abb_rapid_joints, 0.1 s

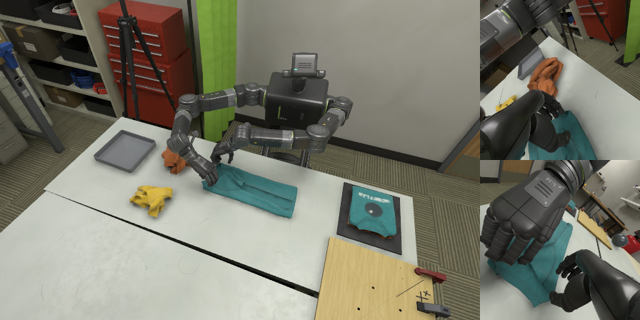R joints 106 59 -81 77 124 -80 -65, 577 -308 65, 1 6 -100, 14 99 6, 35, tips 15 22 125, 21 72 126, 4 72 125, -13 72 122, -28 74 109. L joints 116 -15 -91 65 109 -58 -20, 449 -272 64, 1 6 -100, 13 99 6, 34, tips 15 -22 124, 21 -72 126, 4 -72 126, -13 -73 121, -28 -74 109. Torso joints 102. Base. Camera 1304 6 1026, -66 -16 -73, -25 97 2
T_ROB_R: MoveAbsJ [106.2,59.0,-80.8,77.1,123.5,-79.8,-65.2], vmax, fine, tool0;
T_ROB_R: g_MoveTo 34.6;
T_ROB_R: Set_thumb [14.9,22.0,124.5];
T_ROB_R: Set_index [20.8,71.7,125.7];
T_ROB_R: Set_middle [3.9,71.6,125.1];
T_ROB_R: Set_ring [-12.6,72.0,121.9];
T_ROB_R: Set_little [-27.5,74.2,108.8];
T_ROB_L: MoveAbsJ [115.6,-15.5,-90.9,64.9,109.3,-58.2,-20.4], vmax, fine, tool0;
T_ROB_L: g_MoveTo 34.4;
T_ROB_L: Set_thumb [15.1,-22.2,124.3];
T_ROB_L: Set_index [21.0,-71.7,125.5];
T_ROB_L: Set_middle [3.7,-71.6,125.7];
T_ROB_L: Set_ring [-12.8,-72.6,121.3];
T_ROB_L: Set_little [-27.5,-74.5,109.1];
Set_torso [102.2];
Set_base [0.0,0.0,0.0];

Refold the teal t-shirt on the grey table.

T_ROB_R: MoveAbsJ [104.5,59.1,-80.8,77.5,122.9,-78.4,-66.1], vmax, fine, tool0;
T_ROB_R: Set_thumb [15.1,22.1,124.5];
T_ROB_R: Set_middle [3.9,71.7,125.1];
T_ROB_R: Set_ring [-12.6,72.0,121.8];
T_ROB_R: Set_little [-27.5,74.4,108.8];
T_ROB_L: MoveAbsJ [113.9,-16.9,-91.8,63.6,108.0,-56.9,-20.4], vmax, fine, tool0;
T_ROB_L: g_MoveTo 34.7;
T_ROB_L: Set_thumb [15.3,-21.8,125.0];
T_ROB_L: Set_index [21.0,-72.2,125.5];
T_ROB_L: Set_little [-27.5,-74.6,109.1];
Set_base [0.0,-0.2,0.0];
